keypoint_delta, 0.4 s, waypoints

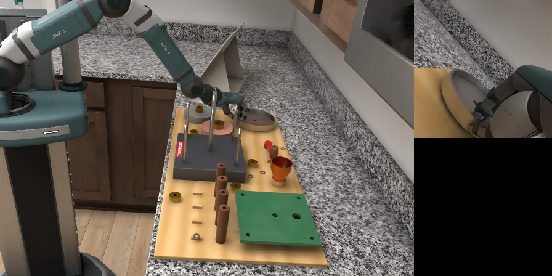R 156 604 1240, 38 91 14, 85 -41 34, 0, tips 16 41 123, 21 53 125, 4 54 125. Base. Camera 1556, 4 49 87, 100 -8 0

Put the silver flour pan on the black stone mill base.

R482368477499501499507497501t505538477i497471483m501484491
